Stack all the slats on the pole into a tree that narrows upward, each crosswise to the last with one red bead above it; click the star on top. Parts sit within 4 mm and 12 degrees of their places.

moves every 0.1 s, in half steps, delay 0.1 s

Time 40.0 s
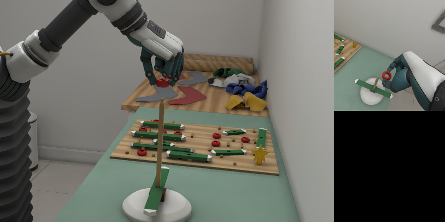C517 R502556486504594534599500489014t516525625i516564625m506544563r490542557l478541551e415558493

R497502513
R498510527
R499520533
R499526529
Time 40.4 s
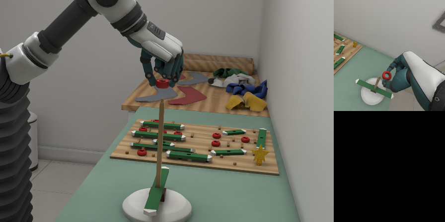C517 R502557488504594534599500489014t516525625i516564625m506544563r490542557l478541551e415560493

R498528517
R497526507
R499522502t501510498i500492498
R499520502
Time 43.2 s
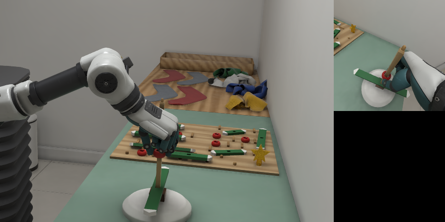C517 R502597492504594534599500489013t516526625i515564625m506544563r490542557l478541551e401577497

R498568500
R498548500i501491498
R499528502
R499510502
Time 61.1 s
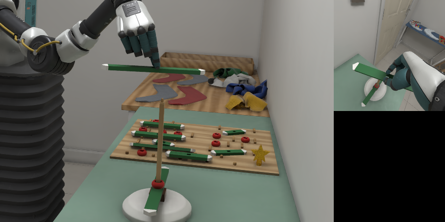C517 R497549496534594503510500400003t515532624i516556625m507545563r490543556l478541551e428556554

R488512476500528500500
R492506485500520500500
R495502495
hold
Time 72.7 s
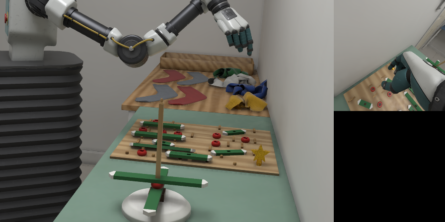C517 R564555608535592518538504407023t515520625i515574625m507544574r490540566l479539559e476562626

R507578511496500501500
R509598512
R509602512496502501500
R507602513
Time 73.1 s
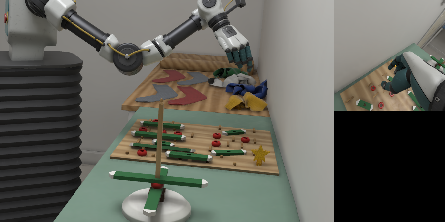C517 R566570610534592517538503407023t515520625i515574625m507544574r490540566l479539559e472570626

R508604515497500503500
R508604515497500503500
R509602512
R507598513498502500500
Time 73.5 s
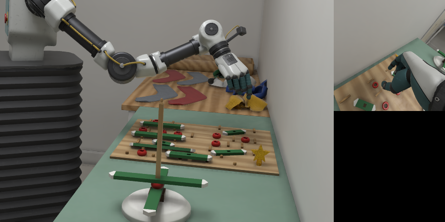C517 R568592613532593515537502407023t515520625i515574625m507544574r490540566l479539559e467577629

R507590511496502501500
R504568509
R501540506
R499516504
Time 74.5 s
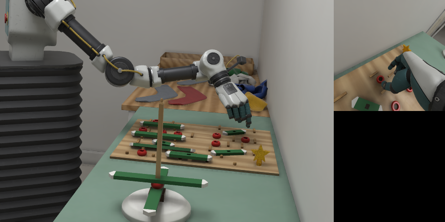C517 R570614615532594512536500407023t515520625i515574625m507544574r490540566l479539559e465581634

R498494500
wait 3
R500506502
R505518503
R510534508
R512546509
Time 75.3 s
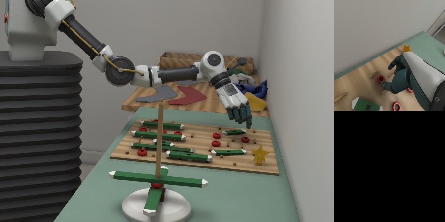C517 R571616615532594512536500407023t515520625i515574625m507544574r490540566l479539559e465581634

R506546507
R500536502
R498524500
R496518501
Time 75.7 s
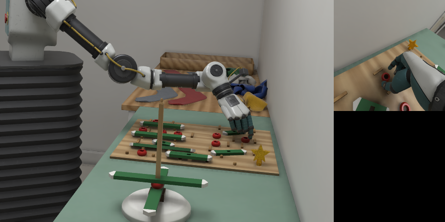C517 R573625616532594512536500407023t515520625i515574625m507544574r490540566l479539559e467579637

hold
R496500501
hold
hold
hold
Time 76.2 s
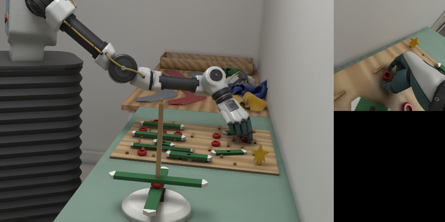C517 R573628616532594512536500407023t515520625i515574625m507544574r490540566l479539559e467579638

Rt499506500i500496500
hold
Rt500506500i500496500
Rt500505500i500496500
Rt500505500i500496500
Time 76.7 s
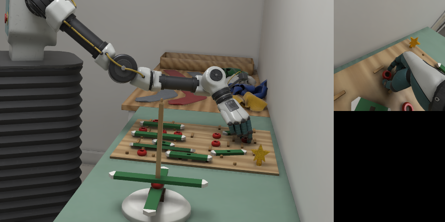C517 R573628616532594512536500407015t515526625i515570625m507544574r490540566l479539559e467579638

Rt500501500i501500500
Rt501506498i501494499r500500499
Rt501513496i502487497m500500497r500500497l500500498
Rt502517495i502483495
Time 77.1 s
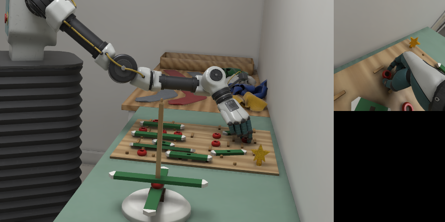C517 R573628616532594512536500407013t515528624i515569625m507544574r490540565l479539559e467579638

Rm500500497r500500497l501500497
Ri502483495m500500497r500500497
Rt501517495m500500497r500500497l501501498
Rm500500497r500500497l500500498
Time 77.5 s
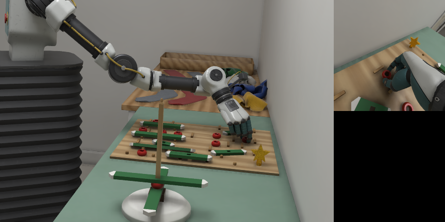C517 R573628616532594512536500407011t515529624i515567625m507544569r490540562l479539556e467579638

hold
Rt502517495m500500497r500501497l500500498
R496494501
R496484501m500500497l500501498
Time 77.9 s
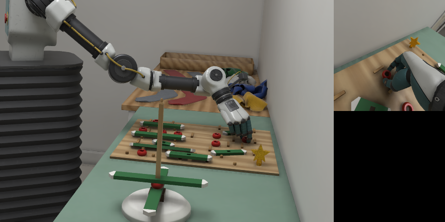C517 R573628616532594512536500407011t515529624i515567625m507544566r490540558l479540553e467579638

R496468501
R498442499500498500500m500501498r499501499l500501499
R498422490500496500500
R496404474500492500500
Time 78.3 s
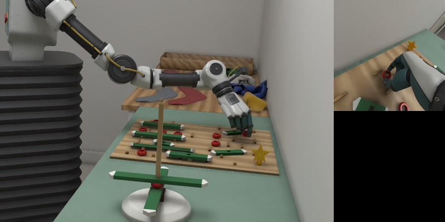C517 R573621616532594513537500407011t515529624i515567625m507544563r490541557l478541552e466580637

R494398458500488500500r500501499l500501499
R492398446500484500500
R493398442500484500500
R492398440500482500500
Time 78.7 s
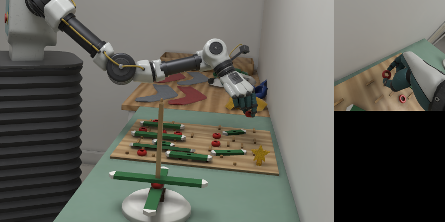C517 R572601607531594515545500411012t515529624i515567625m507545563r490542556l478542551e467577628

R492398440500482500500
R492398438500482500500
R492400440500482500500
R492398440500482500500
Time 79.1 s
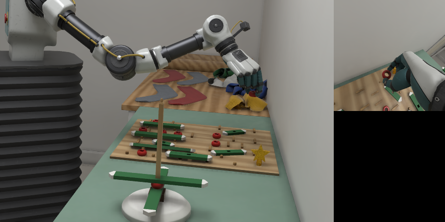C517 R571581594528594519556500417012t515529624i515567625m507545563r490542556l478542551e468570615

R490400441500482500500
R491402443500484500500
R492412446500486500500
R493432461500488500500
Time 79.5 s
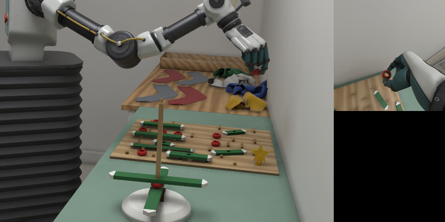C517 R570562582525594522565500424012t515529624i515567625m507545563r490542556l478542551e471558606

R495456477500492498500
R496478491
hold
hold
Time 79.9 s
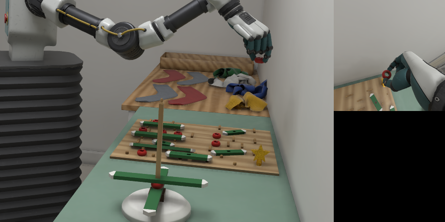C517 R569555578525594524569500428012t515529624i515567625m507545563r490542556l478542551e473551604

R497496503498500500500
hold
R496496501500500500500
B498499497
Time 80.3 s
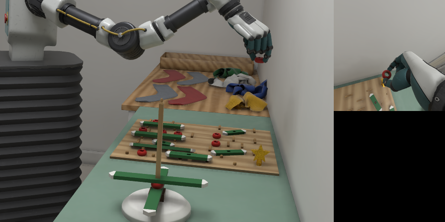C517 R569555578525594523569500428012t515529624i515567625m507545563r490542556l478542551e473551604

B493495489
B485490478
B477484466
B471480457
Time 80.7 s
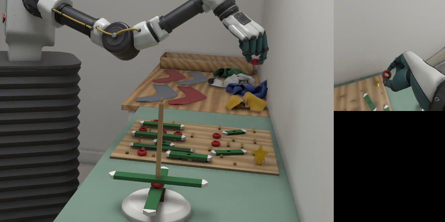C517 R563555566525594522566500425012t515529624i515567625m507545563r490542556l478542551e468551598

B466477449
B463476445
B462476443
R498494509 B463476445
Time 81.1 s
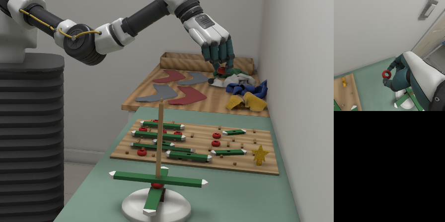C517 R533555526529594518554500416012t515529624i515567625m507545563r490542556l478542551e447551573

B466478450
B472481458
B478486467
B486491478
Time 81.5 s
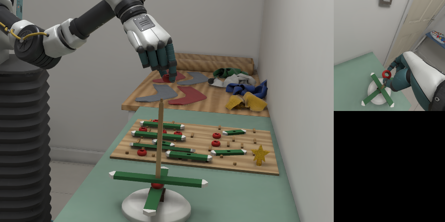C517 R501555494531594515542500409012t515529624i515567625m507545563r490542556l478542551e421551552

hold
hold
hold
hold
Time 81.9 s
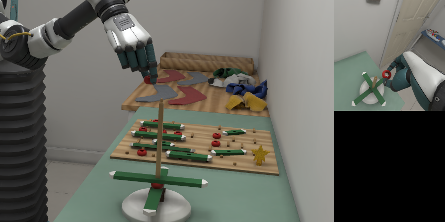C517 R495555489531594513540500408012t515529624i515567625m507545563r490542556l478542551e413551547

hold
hold
hold
hold
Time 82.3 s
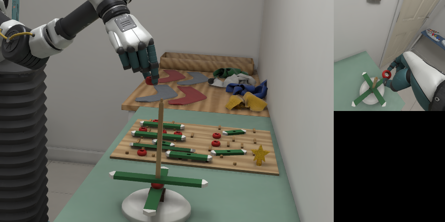C517 R495555489531594513540500408012t515529624i515567625m507545563r490542556l478542551e414551547

hold
hold
hold
R507502511
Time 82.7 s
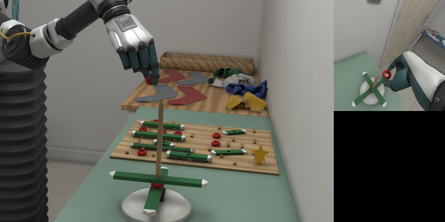C517 R495555489531594513540500408012t515529624i515567625m507545563r490542556l478542551e414551547

R519508518
R526520523
R521526522
R511530514
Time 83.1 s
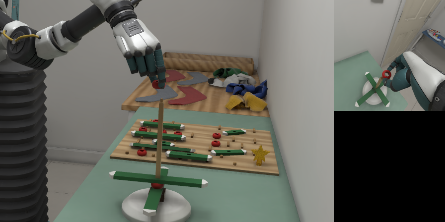C517 R499558492531594513540500408012t515529624i515567625m507545563r490542556l478542551e416551550

R501528506
R496524501
R496520501
R497524503
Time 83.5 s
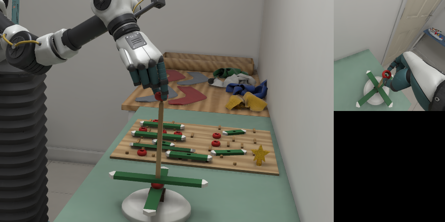C517 R500565493531594513540500408012t515529624i515567625m507545563r490542556l478542551e415555550

R499532504
R497554503
R497574503
R497586503
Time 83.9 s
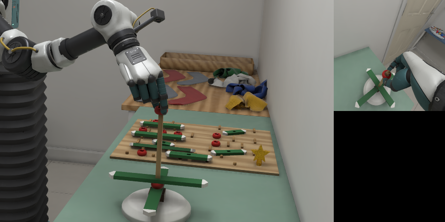C517 R500574493531594513540500408011t515529624i515567625m507545563r490542556l478542551e413559550

R499590502
R499592502
R497592503
R497588503
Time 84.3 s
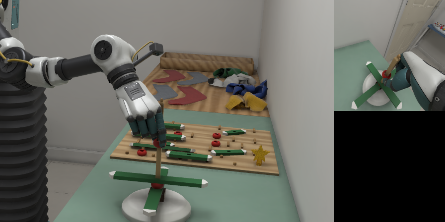C517 R501593493531594514540500408012t515529624i515567625m507545563r490542556l478542551e409566551

R497576503
R497556503
R497534503
R499512502
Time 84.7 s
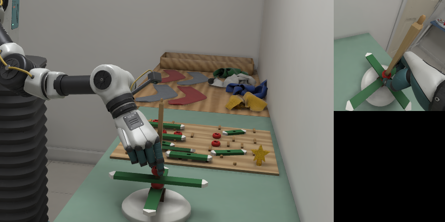C517 R500608493531594514540500408012t515529624i515567625m507545563r490542556l478542551e407571554

hold
hold
hold
Rt502512497i502488497r500501500
Rt500504499i500496499
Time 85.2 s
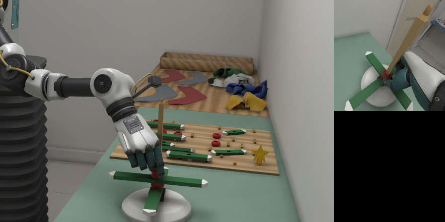C517 R501610493531594513540500408012t515529624i515567625m507545563r490542556l478542551e408571555

Rt500499500i500501500r500499500
Rt500497500i500503500r500499500
Rt500495500i500505500
Rt500492500i500506500m500499505r500499504l500498504
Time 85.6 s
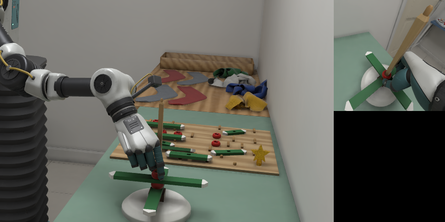C517 R501609493531594513540500408016t515527624i515570625m507545563r490542556l478542551e408571555

Rt500494500i500503500m500498507l500499503
Rm500498507r500499507l501498506
Ri500499500m499500506
Rr500500504l500500503
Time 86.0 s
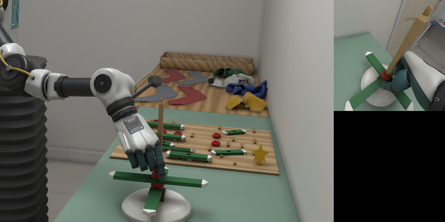C517 R501609493531594513540500408023t515520624i515574625m507543570r490540562l478539556e408571555

Rm500501503r500500502l500500502
Rr500500502
R497494503m500500501
R492482500l501500501
R485470497
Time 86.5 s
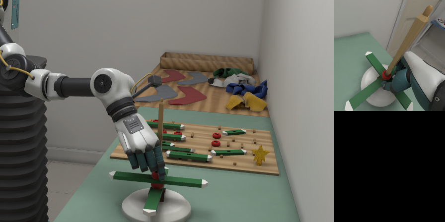C517 R501609493531594513540500408023t515520624i515574625m506543574r490540566l478539559e408571555

R467456489
R451452485
R449456491500502500500
R461470509500506500500
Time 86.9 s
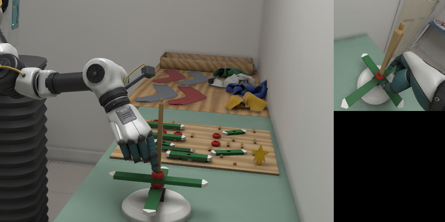C517 R495603490531594513540500408023t515520624i515574625m506543574r490540566l479539559e401571549

R476488540500512500500
R487502567500518500500
R493512592500524500500
R494516606500530500500
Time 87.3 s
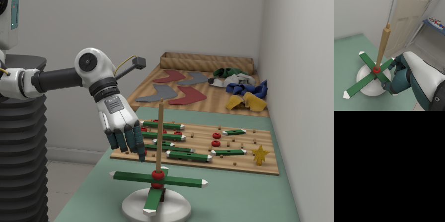C517 R490600497532594510532499405023t515520624i515574625m506543574r490540566l479539559e392574546

R492520615500532500500
R492520617500532500500
R492520617499532502500
R494518616499532502500
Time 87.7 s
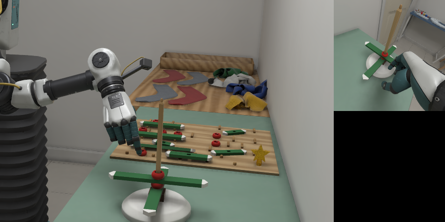C517 R488604518534594503511499401023t515520624i515574625m506543574r490540566l479539559e394586559

R495518618500532500500
R495520618500532500500
R494520616500532502500
R495518612499530502500
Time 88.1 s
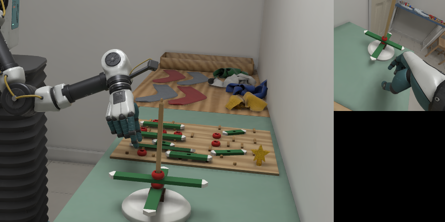C517 R487609542534594494488498401023t515520624i515574625m506543574r490540566l479539559e400595583

R494516606499528502500
R495514594500526500500
R495510569500518500500
R498506544500512500500
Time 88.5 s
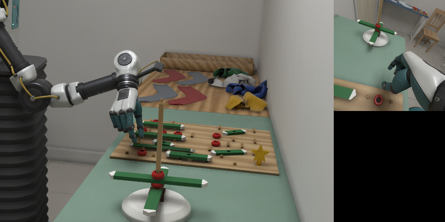C517 R486613563531594487468497405023t515520624i515574625m506543574r490540566l479539559e405597604

R498502519
R497498507
hold
hold
